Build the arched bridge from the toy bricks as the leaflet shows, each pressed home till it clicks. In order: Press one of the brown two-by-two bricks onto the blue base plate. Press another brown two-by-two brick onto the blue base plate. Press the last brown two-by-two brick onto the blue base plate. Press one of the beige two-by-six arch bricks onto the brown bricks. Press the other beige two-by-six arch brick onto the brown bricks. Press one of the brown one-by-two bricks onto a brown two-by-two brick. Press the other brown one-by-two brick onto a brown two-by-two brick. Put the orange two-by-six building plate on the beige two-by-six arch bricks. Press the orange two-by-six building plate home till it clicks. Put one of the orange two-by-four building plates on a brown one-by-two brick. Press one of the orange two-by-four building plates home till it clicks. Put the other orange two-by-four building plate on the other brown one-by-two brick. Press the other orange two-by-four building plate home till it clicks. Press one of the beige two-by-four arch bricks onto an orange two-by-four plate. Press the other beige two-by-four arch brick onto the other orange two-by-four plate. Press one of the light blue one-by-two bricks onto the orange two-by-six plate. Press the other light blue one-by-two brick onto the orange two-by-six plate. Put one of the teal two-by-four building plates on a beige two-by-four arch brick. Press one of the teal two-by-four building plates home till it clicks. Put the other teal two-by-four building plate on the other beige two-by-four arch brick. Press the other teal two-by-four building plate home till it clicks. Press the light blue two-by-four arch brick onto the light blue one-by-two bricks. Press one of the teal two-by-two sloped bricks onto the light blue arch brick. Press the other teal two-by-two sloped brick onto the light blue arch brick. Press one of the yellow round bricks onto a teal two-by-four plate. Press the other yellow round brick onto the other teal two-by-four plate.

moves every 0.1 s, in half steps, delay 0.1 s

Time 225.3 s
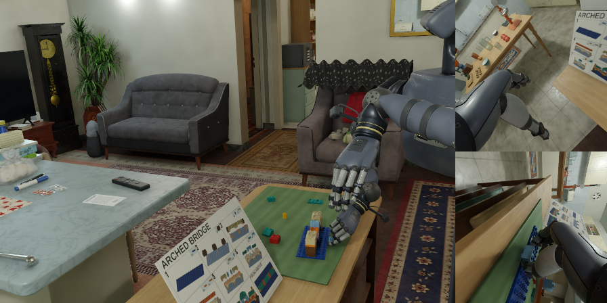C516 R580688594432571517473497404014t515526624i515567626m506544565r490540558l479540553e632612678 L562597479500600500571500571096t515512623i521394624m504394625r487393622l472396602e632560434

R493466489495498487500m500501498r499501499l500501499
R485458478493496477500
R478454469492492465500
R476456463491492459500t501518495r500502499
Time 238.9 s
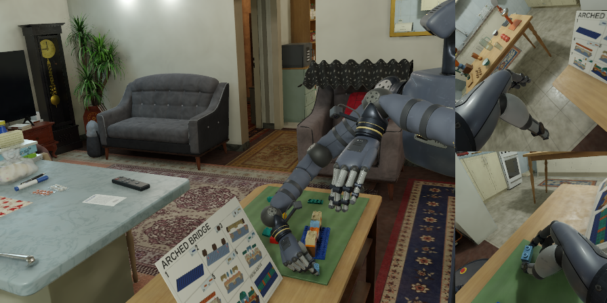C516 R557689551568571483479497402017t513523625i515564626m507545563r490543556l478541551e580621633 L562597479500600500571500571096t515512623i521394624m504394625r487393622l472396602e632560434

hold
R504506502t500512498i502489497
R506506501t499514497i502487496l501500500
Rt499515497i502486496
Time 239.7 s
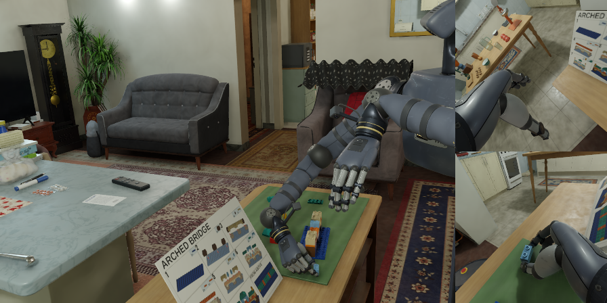C516 R556690551569571483478497402017t515523625i516564626m507545563r490543556l478542551e580621632 L562597479500600500571500571096t515512623i521394624m504394625r487393622l472396602e632560434

hold
hold
R504500500
hold
hold
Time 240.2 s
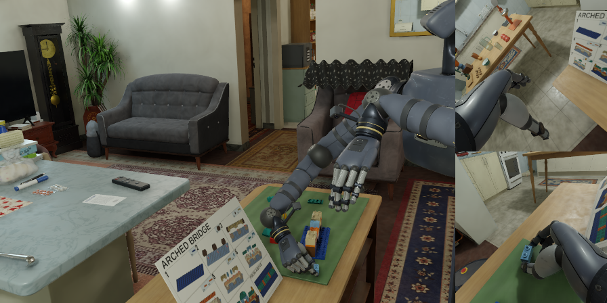C516 R556690551569571483479497402016t514523625i516564626m507545563r490543556l478542551e580621632 L562597479500600500571500571096t515512623i521394624m504394625r487393622l472396602e632560434

hold
Rt500519495i502482494
Rt500509498i501491497
R504504502t500499500i501500500
Rt500498500i501502500
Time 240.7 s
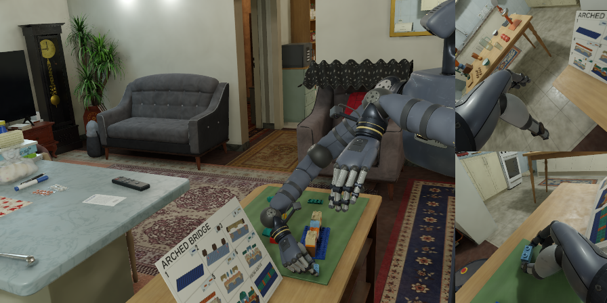C516 R556690551569571483479497402017t514523625i515564626m507545563r490543556l478542551e580621632 L562597479500600500571500571096t515512623i521394624m504394625r487393622l472396602e632560434

R506504503t499497500i500502500
Rt499495500i500503500
Rt499490500i500510500m500499503r500499502l500499501
Rt500488500i500512499m500499507r501497504l501497503
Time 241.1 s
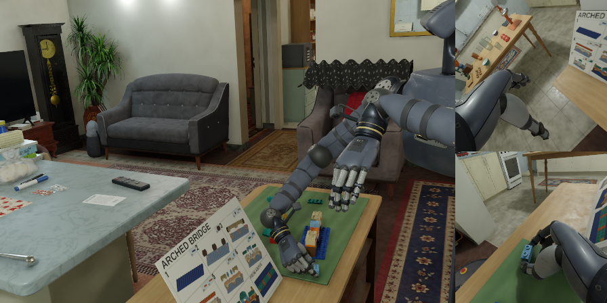C516 R556690551569571483478497402019t515522624i516568626m507545563r490543556l478542551e580621632 L562597479500600500571500571096t515512623i521394624m504394625r487393622l472396602e632560434

Rt499488500i499508500m500498507r500498506l501498505
Rt499491500i499502500m499500506r500499504
Rm499500505l500500502
Rr500500502l500500502
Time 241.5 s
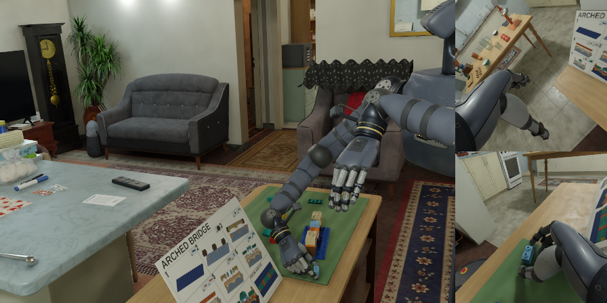C516 R556690551569571483479497402033t516513624i515578626m507543570r490540562l479539556e580621632 L562597479500600500571500571096t515512623i521394624m504394625r487393622l472396602e632560434

Rt498497500r500500502
R504500502r500500502
R504498502t497498500r500500502l501500502
Rt497499500r500500502
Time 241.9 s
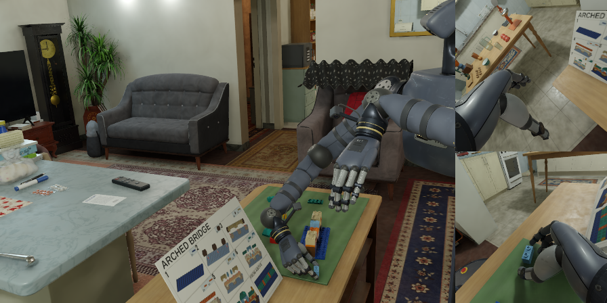C516 R557690551569571483479497402034t516511624i515577626m506543574r490540564l478539558e580621632 L562597479500600500571500571096t515512623i521394624m504394625r487393622l472396602e632560434

hold
R502486500t498501500
R502466500
R502452500t500504500
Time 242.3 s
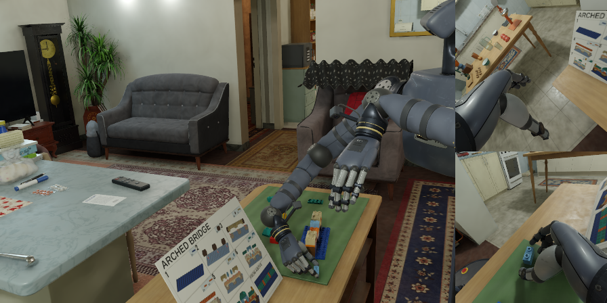C516 R557688551569571483479497402034t514511624i515577626m506543574r490541566l479539559e580621633 L562597479500600500571500571096t515512623i521394624m504394625r487393622l472396602e632560434

R504448502t501505500
R504462502
R502484500t501503500
hold
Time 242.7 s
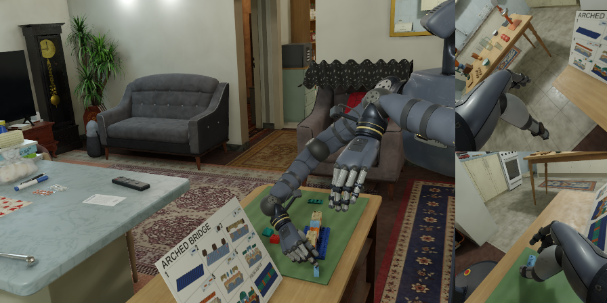C516 R557679551568571483478497402030t514515624i515577626m506543574r490541566l479539559e579617639 L562597479500600500571500571096t515512623i521394624m504394625r487393622l472396602e632560434

hold
hold
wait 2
R504498500
hold
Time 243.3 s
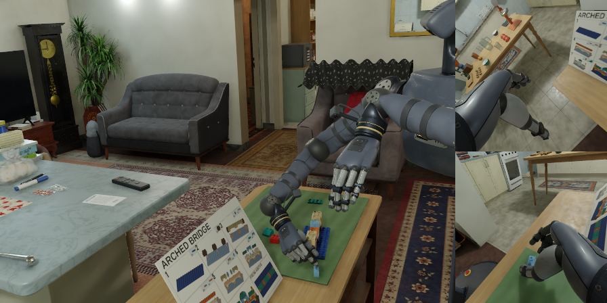C516 R557678551569571483479497402029t515516624i515577626m506543574r490541566l479539559e579617639 L562597479500600500571500571096t515512623i521394624m504394625r487393622l472396602e632560434

hold
R502500502500500502500t500499500i500501500
R504502500503500512500t500496500i500503500
R506502501505500527500
R510504501509500543500
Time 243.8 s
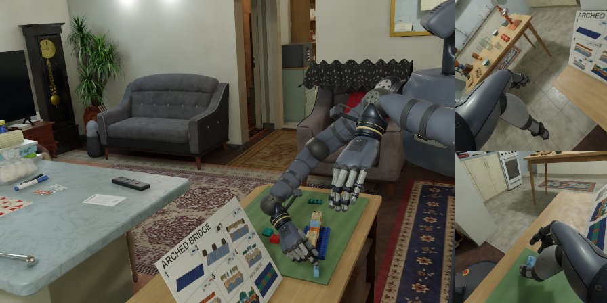C516 R557678551566573483479497402030t514515624i515578626m506543574r490541566l479539559e579617640 L562597479500600500571500571096t515512623i521394624m504394625r487393622l472396602e632560434

R512506501511498556500e493472527
R512504499511498562500
R512504499509498561500
R512506499508498553500
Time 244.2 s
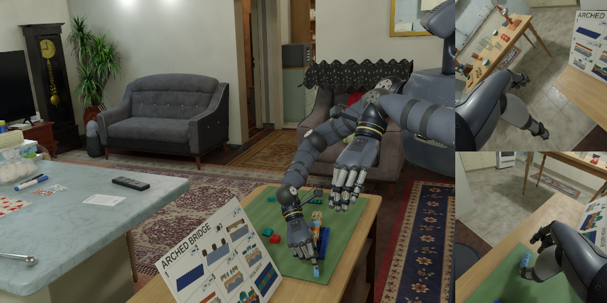C516 R557680551533594490481496402034t514513624i515580626m506543574r490541566l479539559e579611649 L562597479500600500571500571096t515512623i521394624m504394625r487393622l472396602e632560434

R510508499505498541500
R508508499505500527500
R506506501502500516500
R504504500501500508500
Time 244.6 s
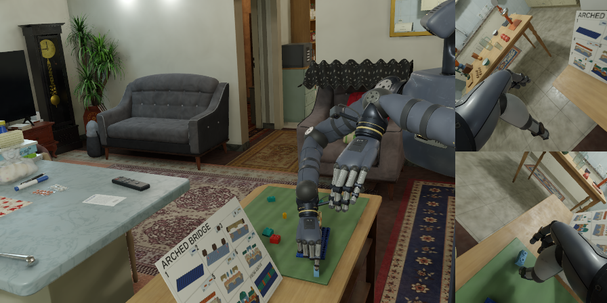C516 R557681551503600495483495402034t514513624i515580626m506543574r490541566l479539559e581610652 L562597479500600500571500571096t515512623i521394624m504394625r487393622l472396602e632560434

hold
hold
hold
hold
R504510500500502500500t500506500i500495500
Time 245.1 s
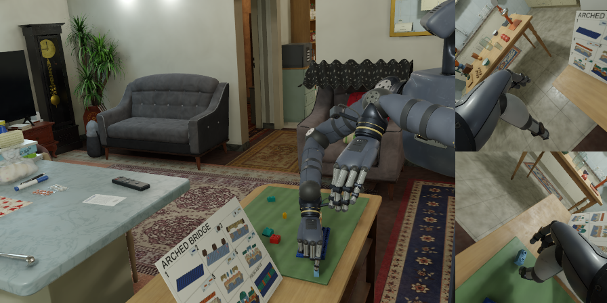C516 R557682551500600495483495402034t514513624i515580626m506543574r490541566l479539559e582611652 L562597479500600500571500571096t515512623i521394624m504394625r487393622l472396602e632560434

R504520500500504500500
R504526500500504500500i500495500
R504526500t500504500i500494500
R504520502t500504500i500494500
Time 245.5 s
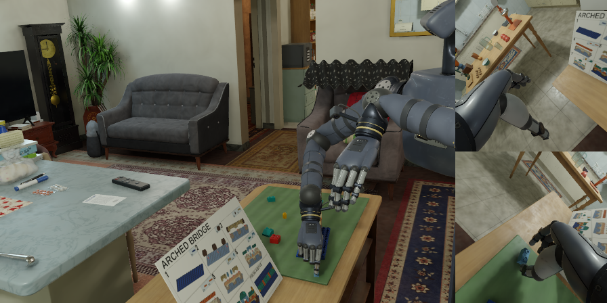C516 R557686551500600495481495402026t515518624i515575626m506543574r490541566l479539559e583613651 L562597479500600500571500571096t515512623i521394624m504394625r487393622l472396602e632560434

R504514502t500504500i500493500
Rt500504500i500493500
Rt500504500i500493500
Rt500505500i500493500
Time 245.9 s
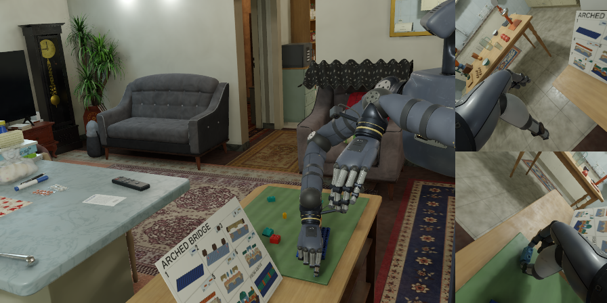C516 R557688551500600495481495402018t515523625i515568626m506543574r490541566l479539559e584614651 L562597479500600500571500571096t515512623i521394624m504394625r487393622l472396602e632560434

Ri500494498
R504502500t501512497i502487496m500500498r500500498l500500498
Rt502520494i503480492m500500497r500500497
Rt502523493i503479492l501500497
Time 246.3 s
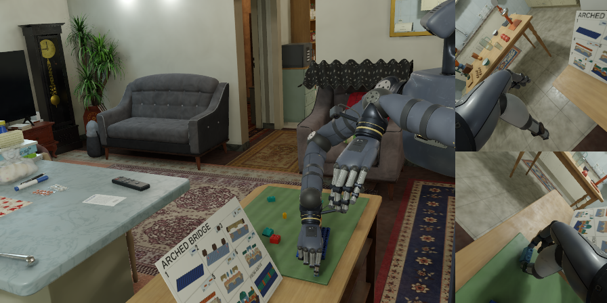C516 R557688551500600495481495402016t515523625i515565626m506543573r490541565l479539558e584614651 L562597479500600500571500571096t515512623i521394624m504394625r487393622l472396602e632560434

Rt502523493i503478492m500500497r500500497
R504498500m500500497r500500497l501501497
R504480500i504479493m500500497
R504460502500498500500m500500497r500500497l500500498
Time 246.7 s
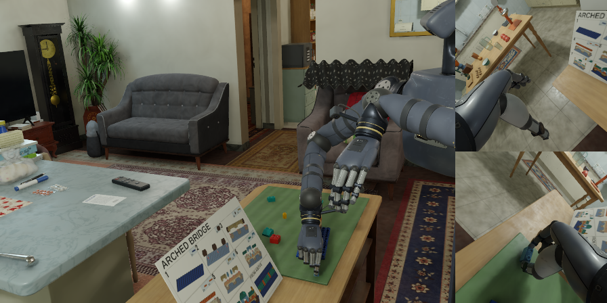C516 R557688551500600495481495402015t515524624i515564625m506543569r490540561l479540555e584614651 L562597479500600500571500571096t515512623i521394624m504394625r487393622l472396602e632560434

R505446513500490500500m500500497l500500498
R507438525500478500500
R509436541500462500500i502478492m500500497r500501498l500501498
R511440556502448500500
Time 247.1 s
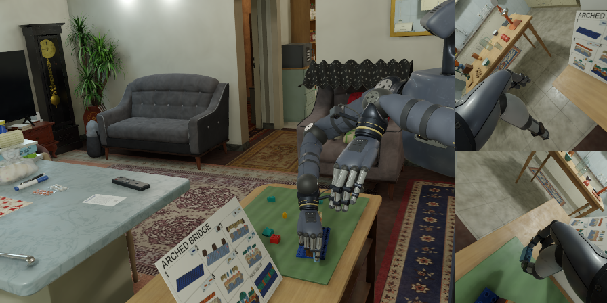C516 R558675555500600495493495400015t514525624i517565626m506543566r490540559l479540553e581607655 L562597479500600500571500571096t515512623i521394624m504394625r487393622l472396602e632560434

R512446564502438498500
R512456568500434498500t503522494m500501499r500501499l500501499
R512470570498432498500
R514484570500432498500
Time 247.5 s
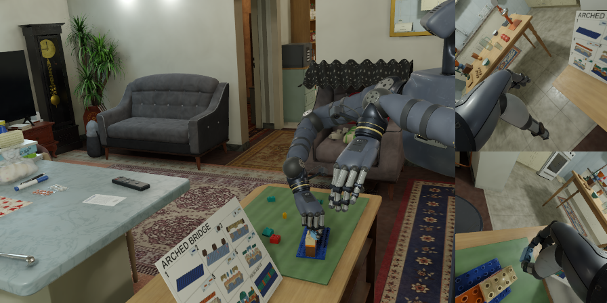C516 R560664569502600496538496408015t515524624i515565625m506544563r490542557l478541551e580595662 L562597479500600500571500571096t515512623i521394624m504394625r487393622l472396602e632560434

R514498570500432498500m500501499r499501499
R512510570502434498500
R512520568502438498500
R511526562502442498500
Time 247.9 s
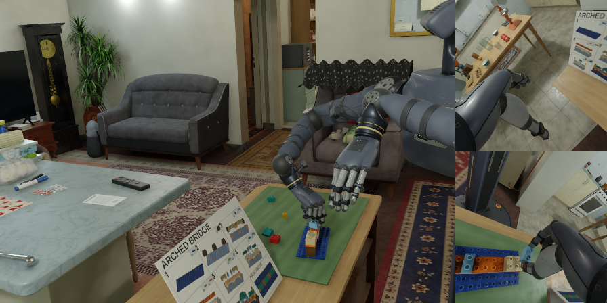C516 R562664584504600498578496437016t515524624i515565625m506545562r490543556l478541551e580593663 L562597479500600500571500571096t515512623i521394624m504394625r487393622l472396602e632560434

R510532552502452498500
R509534539502462498500
R507532525502474500500e481512472
R504526515502486500500
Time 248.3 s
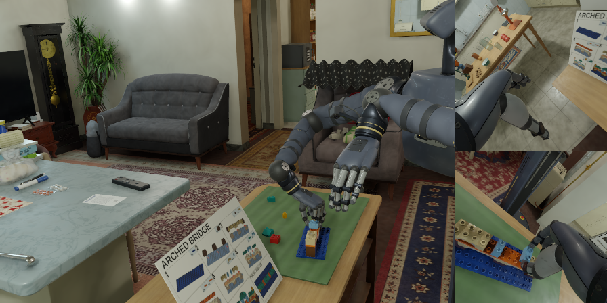C516 R564670594505600500594495466016t515524624i515565625m506545562r490543556l478541551e580595662 L562597479500600500571500571096t515512623i521394624m504394625r487393622l472396602e632560434

R503514508
R503504504500498500500
hold
hold
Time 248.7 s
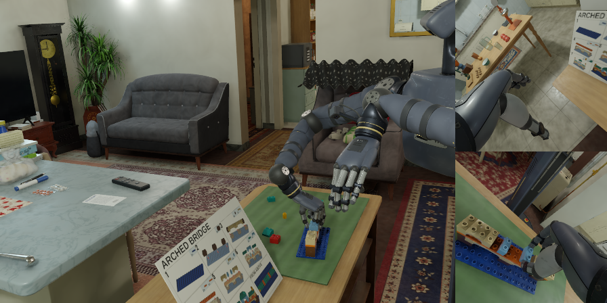C516 R564673595505600500595495470016t515524624i515565625m506545562r490543556l478541551e579595661 L562597479500600500571500571096t515512623i521394624m504394625r487393622l472396602e632560434

R500504500
R500506500498498502500
R502508502
R502510502
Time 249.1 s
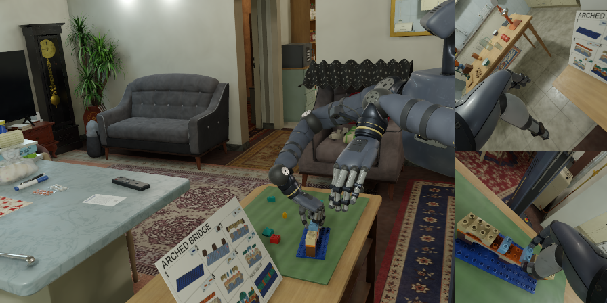C516 R564673595505600499596495471016t515524624i515565625m506545562r490543556l478541551e579596660 L562597479500600500571500571096t515512623i521394624m504394625r487393622l472396602e632560434

R502510500t501522493
R504510500
R504514500
R502518502
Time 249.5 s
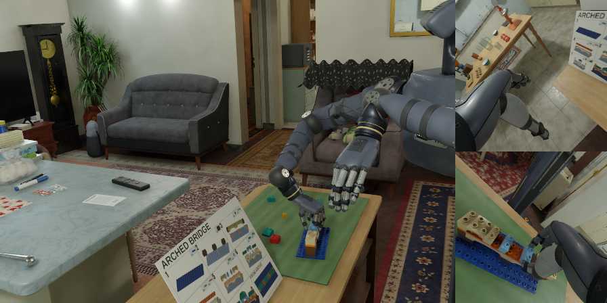C516 R564675595505600499596495471016t514524624i515565625m506545562r490543556l478541551e579596660 L562597479500600500571500571096t515512623i521394624m504394625r487393622l472396602e632560434

R502514502
R502510500
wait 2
R502506500t501511498i502488497
R502504500t499500500i500499500
R502504500t500499500i500501500
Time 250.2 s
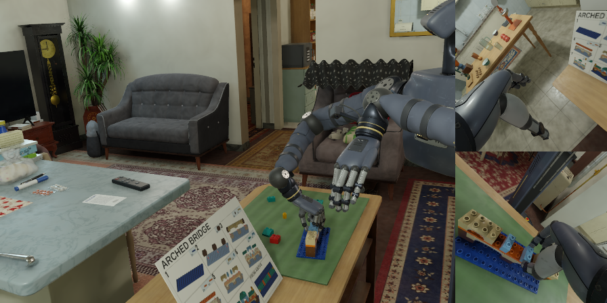C516 R564676595505600499596495471017t515524624i515566626m506545562r490543556l478541551e579597660 L562597479500600500571500571096t515512623i521394624m504394625r487393622l472396602e632560434

R502502500t500498500i500503500
Rt500497500i500503500
R504496500t500492500i500510500m500499503r500499502l500499501
R504484500m500499506r501497503l501497503
R502472500t500497500r500498506l501498505
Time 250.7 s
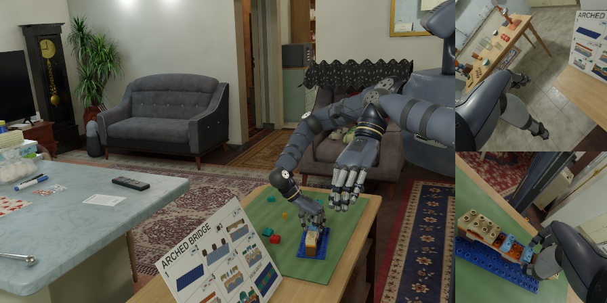C516 R564676595505600499596495471023t515520624i515571626m506545563r490542556l478541551e579597660 L562597479500600500570500571096t515512623i521394624m504394625r487393622l472396602e632560434

R502468502m500500506r500499504
R502470502m500500506r500500503l500500502
R502482502r500500502l500500502
Rm500500503r500500502
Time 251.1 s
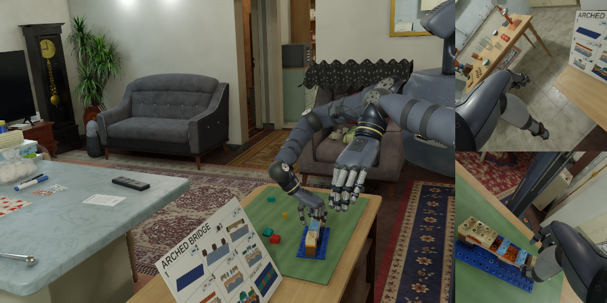C516 R564669595505600499596495471029t515517624i515577626m506544571r490540562l479539556e579594662 L562597479500600500570500571096t515512623i521394624m504394625r487393622l472396602e632560434

Rr500500502
Rr500500502l501500502
Rr500500502
R504500500l500500502
Rt500499501i500501500r500500501
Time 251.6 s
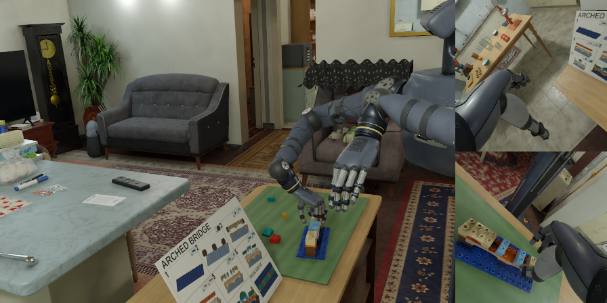C516 R564668595505600499596495471029t515517624i515578626m506544574r490540565l479539559e579594662 L562597479500600500571500571096t515512623i521394624m504394625r487393622l472396602e632560434

Rt500493502i500508501
Rt500483501i500518500
Rt500476499i500523499
Rt501478497i501519497
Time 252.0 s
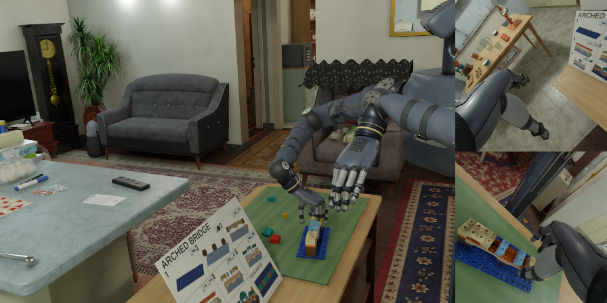C516 R564668595505600499596495471047t514505626i515591626m506544574r490540566l478539560e579594662 L562597479500600500571500571096t515512623i521394624m504394625r487393622l472396602e632560434

hold
hold
hold
hold
hold
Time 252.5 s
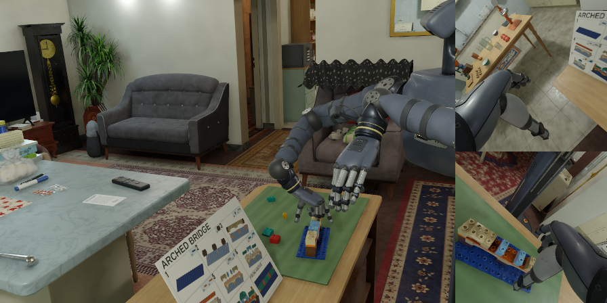C516 R564668595505600499596495471072t515488623i516605624m506544574r490540566l478539560e579594662 L562597479500600500571500571096t515512623i521394624m504394625r487393622l472396602e632560434

R502486500t499510502i499489502
R502468500t500516501i500482497
R502446502t500516498i500484495
R504434502t500511494i500487487
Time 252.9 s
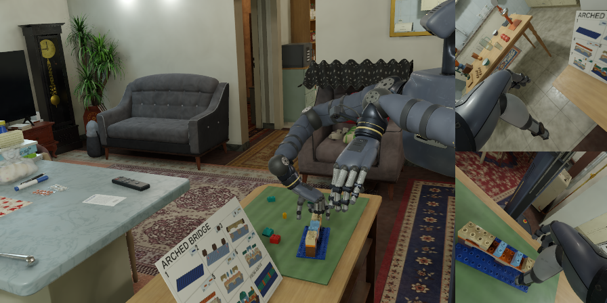C516 R564663595505600499596495471052t515500624i515590623m506544574r490540566l478539560e579593663 L562597479500600500571500571096t515512623i521394624m504394625r487393622l472396602e632560434

R504442500t500510487i499495492
R502460500t500509486i500496492
R502480500t500506495i500497497
Rt500505502i502491495m500500499r500500498l501501498
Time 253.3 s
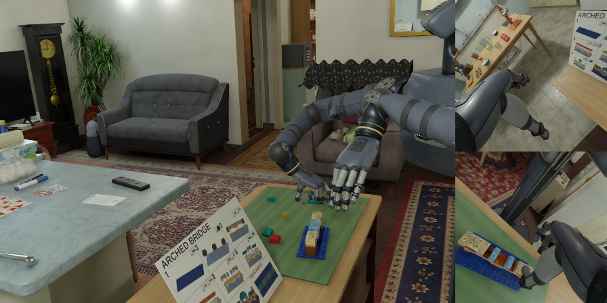C516 R564652595504600499596495471034t516513611i515581612m506544574r490540566l478539560e580588665 L562597479500600500571500571096t515512623i521394624m504394625r487393622l472396602e632560434

Rt500501498i500499498m500500501r500501500l501500500
Rt500503496i500499500m500499500l500500499
Rt500498496i499504500m500500501r500500501l500500501
hold
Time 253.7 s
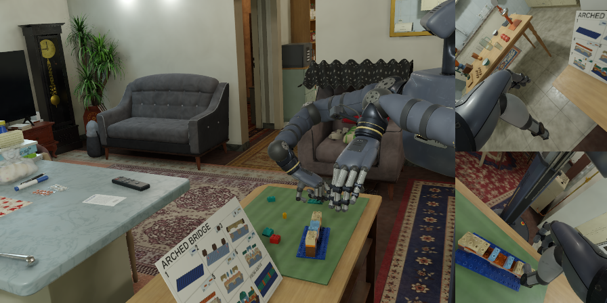C516 R564651595505600499596495471029t515517609i516578610m506543574r490541566l479539559e580588665 L562597479500600500571500571096t515512623i521394624m504394625r487393622l472396602e632560434

Rt500498499
hold
R500500498498502500500
R499500494
R499500492496502502500
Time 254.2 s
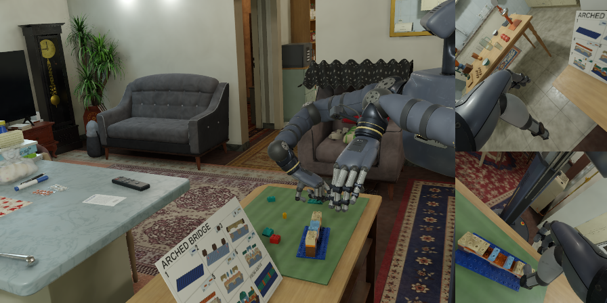C516 R564651595505600499595495470032t516515608i515579609m506544574r490540566l479539560e580588665 L562597479500600500571500571096t515512623i521394624m504394625r487393622l472396602e632560434

R497500490494504501500e492524481
R497500488494506501500e496532481
R497500488494506501500e496534479
R493498487492508501500e498536480
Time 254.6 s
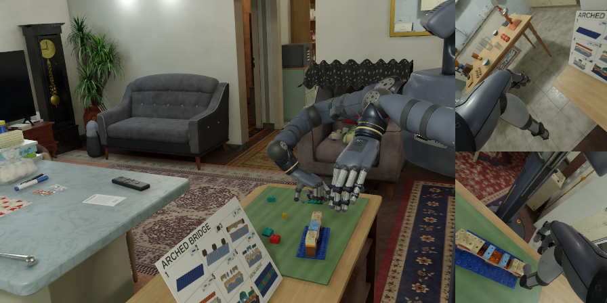C516 R563651592504600495594494468032t516515608i515579609m506544574r490540566l479539560e581591665 L562597479500600500571500571096t515512623i521394624m504394625r487393622l472396602e632560434

R492500487492510501500e500538480
R491500489490512501500e502540480
R491500491490514499500e506542481
R490500497490516499500e510544481
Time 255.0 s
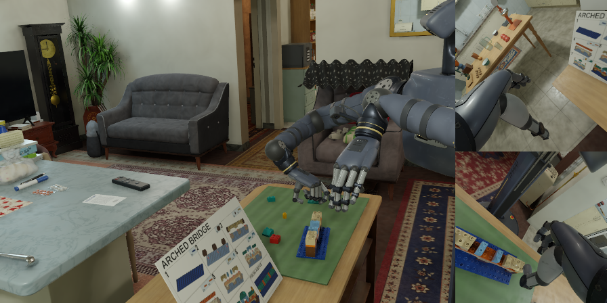C516 R560651589503599488592492462032t516515608i515579609m506544574r490540566l479539560e583597664 L562597479500600500571500571096t515512623i521394624m504394625r487393622l472396602e632560434

R488500501490518499500e514546484
R487502507490520499500e518548484
R486504512490522499500e522548485
R487506521490526497500e526548485
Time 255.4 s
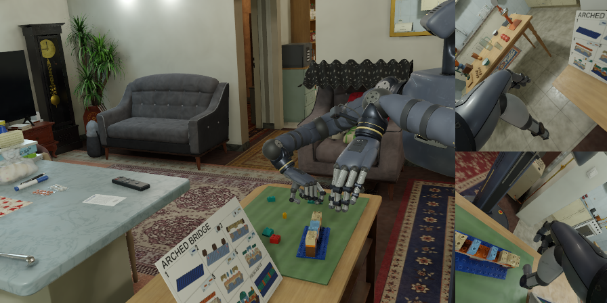C516 R557650588503598480586488450032t516515608i515579609m506544574r490540566l479539560e589605665 L562597479500600500571500571096t515512623i521394624m504394625r487393622l472396602e632560434

R486506531492528497500e530546485
R487508541494530497500e534544488
R490512549495532495500e535542490
R493516560495534493500e537540490
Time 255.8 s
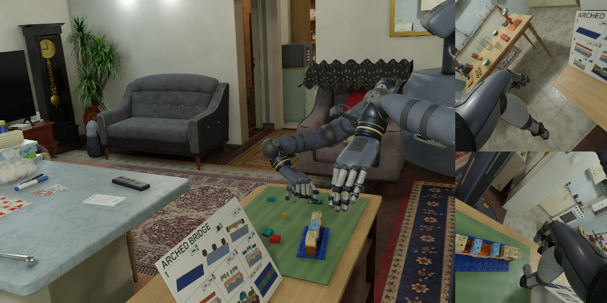C516 R553651594500597474573482434032t516515608i515579609m506544574r490540566l479539560e599613666 L562597479500600500571500571096t515512623i521394624m504394625r487393622l472396602e632559434

R496516570497534494500e541534493
R501518579499536494500e543528495
R508518588503536494500e543522497
R513518594505536495500e542518499
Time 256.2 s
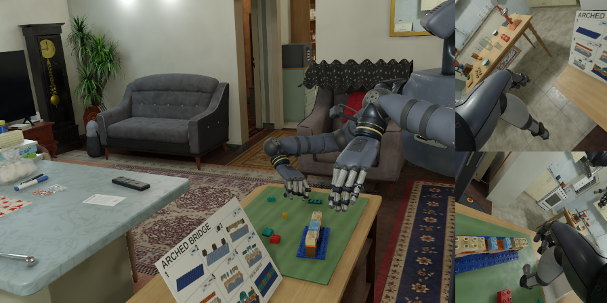C516 R552654609498596471552477418032t516514608i515579609m506544574r490540566l479539560e613619668 L562597479500600500571500571096t515512623i521394624m504394625r487393622l472396602e632560434

R518518599505538493500e542512503
R524516604505538493500e542506505
R532512607507536493500e539500507
R537508607509534493500e537494508
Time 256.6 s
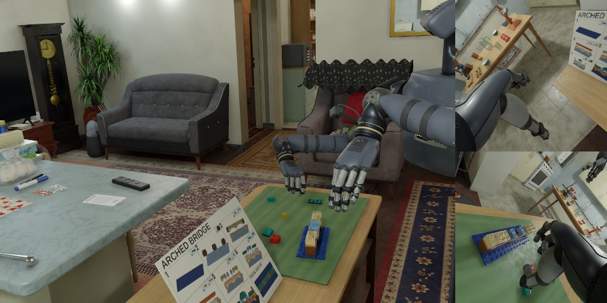C516 R555658631496597475526477406032t516514608i515579609m506544574r490540566l479539560e628622670 L562597479500600500571500571096t515512623i521394624m504394625r487393622l472396602e632560434

R542506606511532493500e535490510
R544502602511532493500e533488510
R545496598511530493500
R547492592511528493500
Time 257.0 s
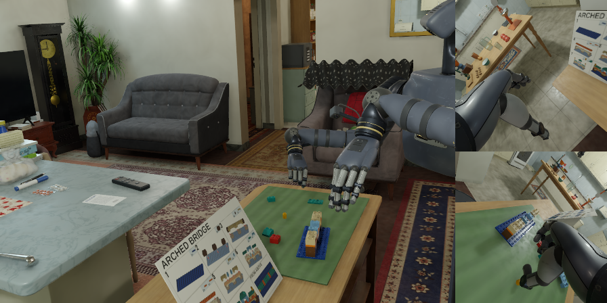C516 R564659655496598483499483401032t516514608i515579609m506544574r490540566l479539560e641620672 L562597479500600500571500571096t515512623i521394624m504394625r487393622l472396602e632560434

R546490584511526495500
R545488578511522495500
R544488570511520495500
R539486561511518495500
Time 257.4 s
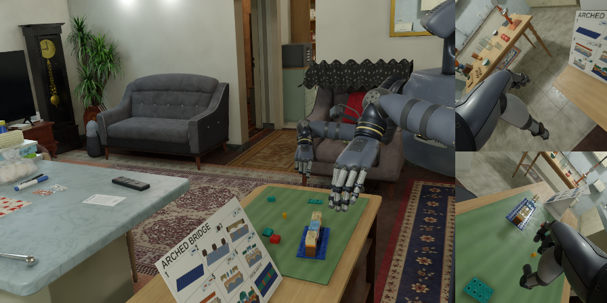C516 R574657674497600491479491403032t516514608i515579609m506544574r490540566l479539560e651616673 L562597479500600500571500571096t515512623i521394624m504394625r487393622l472396602e632560434

R534488550508514497500
R529490540506512497500
R524492531506510499500
R517494522504506498500
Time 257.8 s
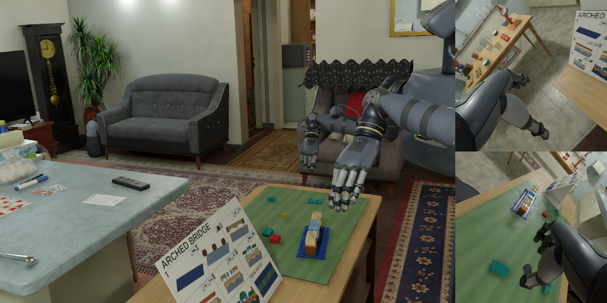C516 R582654686499600498467498406032t516514608i515579609m506544574r490540566l479539560e657613674 L562597479500600500571500571096t515512623i521394624m504394625r487393622l472396602e632560434

R511496511
R503500504
hold
hold
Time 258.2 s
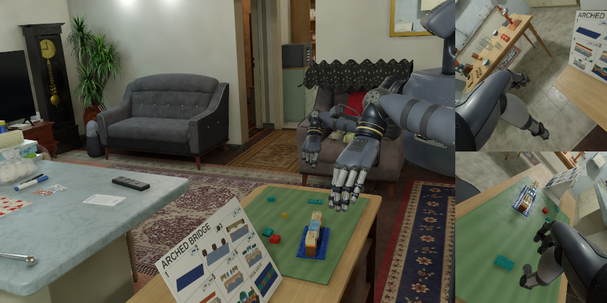C516 R584653689500600500465500406032t516514608i515579609m506544574r490540566l479539560e658613674 L562597479500600500571500571096t515512623i521394624m504394625r487393622l472396602e632560434

hold
hold
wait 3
R502524500t500501500i500499500
R502546500t500504500i500496500m500500499r500500499l500500499
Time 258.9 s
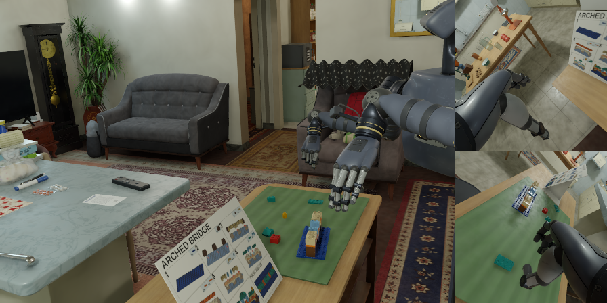C516 R584653689500600500465500406032t516515608i515579609m506544574r490540566l479539560e658613674 L562597479500600500571500571096t515512623i521394624m504394625r487393622l472396602e632560434

R502562500t500501500i500499500m500499500r500499500l500499500
R502570502t500502500i500498500m500500499r500500499l500500499
R502576500t500504500i500496499m500500497r500500498l500500498
R502578500t501506499i501494498m500500497r500500497l501500497
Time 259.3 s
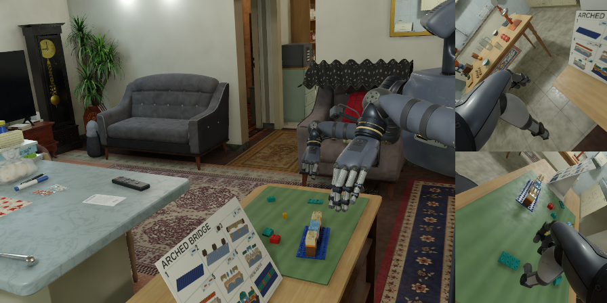C516 R584667689500600499465500406028t515517608i516577609m506544574r490540565l478539559e657616672 L562597479500600500571500571096t515512623i521394624m504394625r487393622l472396602e632560434

R502576500502500502500m500500497r500500497l501501497
R502570500t500496499i499504499m500500503r500500502l500500502
R502558500i499506500r500500502
R502546502m500500503
